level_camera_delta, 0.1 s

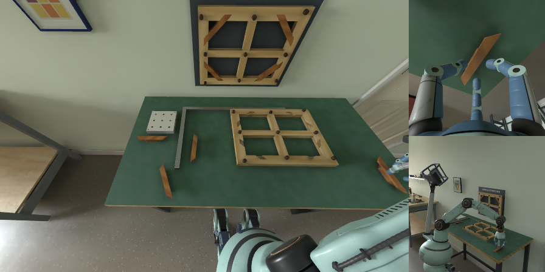R 754 515 177, 0 100 0, 100 0 -1, 41, tips 0 -28 146, 25 14 147, -25 14 147. Base. Camera 560, 0 83 55, 100 0 0

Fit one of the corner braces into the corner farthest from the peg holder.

R500508501500500499500t500500501i500500500m501500500
